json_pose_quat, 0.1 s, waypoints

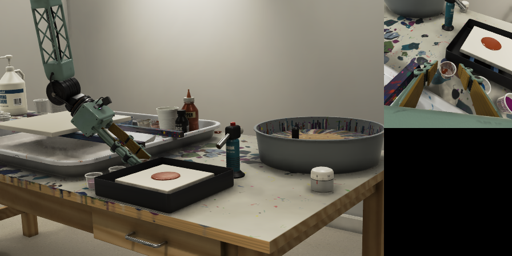R 833 -162 831, 28 -70 -66, -93 -37 0, 66. Base. Camera -361 -1372 1236, 76 62 -18, 63 -78 -4
{"arm": {"position": [0.833, -0.162, 0.831], "rotation": [0.232, 0.753, -0.511, 0.343], "gripper": 0.066}, "base": [0.000, 0.000, 0.000]}

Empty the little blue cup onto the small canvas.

{"arm": {"position": [0.832, -0.162, 0.851], "rotation": [0.233, 0.753, -0.510, 0.344]}}
